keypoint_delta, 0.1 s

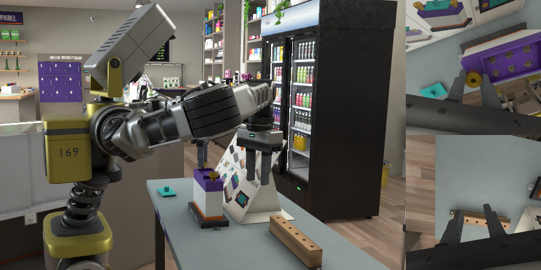R 136 257 938, 0 100 0, -60 0 80, 37. L 1 312 1325, 0 100 0, -31 0 -95, 26. Base. Camera 479, 0 16 99, 100 -1 0

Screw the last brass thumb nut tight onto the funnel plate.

R500500500 L500499500491500515509500484
